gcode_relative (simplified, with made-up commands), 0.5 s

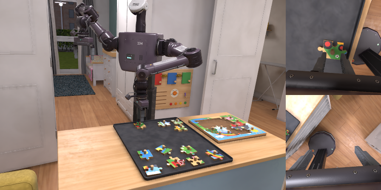R 368 -250 384, 0 0 -100, 0 -100 0, 110. L 389 152 58, 0 0 -100, -69 -73 0, 36. Base. Camera 1488 563 547, -90 -33 -28, -36 93 5

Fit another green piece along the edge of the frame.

T1 G91 G1 X-0.2 Y0.6 Z0.2
T2 G91 G1 X0.4 Y-1.2 Z-0.9 A0.2 B-0.2 C-0.3 S36.0
